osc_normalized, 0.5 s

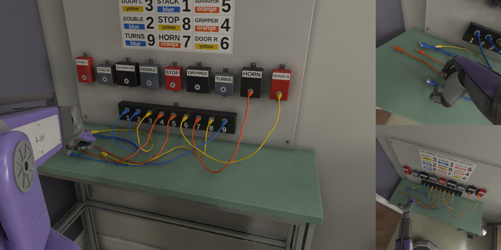R 555 492 822, -13 36 -93, 98 20 -7, 7, tips 18 30 104, 18 66 105, 6 36 87, -9 31 78, -18 32 70. Base. Camera -27 -363 1367, 76 49 -42, 54 -84 -1

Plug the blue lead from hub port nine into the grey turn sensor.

[-0.014, 0.041, -0.161, 0.010, -0.008, 0.008, 0.87, 0.000, 0.000, 0.000, 0.000, 0.000, 0.000, 0.000, 0.000, 0.000, 0.000, 0.000, 0.000, 0.000, 0.000, 0.000, 0.000, 0.000, 0.000]
